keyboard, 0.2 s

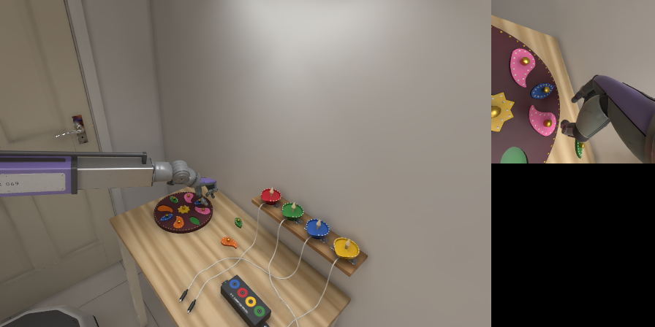R -99 765 920, 36 92 -15, 40 0 92, 21, tips 15 20 121, 15 77 123, 6 35 84, -9 30 73, -18 31 65. Base. Camera 825, 4 53 85, 100 -8 0

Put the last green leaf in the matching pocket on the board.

> d41 s24 q1 l1 x1 thumb 0 0 1 index 0 -1 1 middle 0 0 1 ring 0 1 3 little 0 1 1
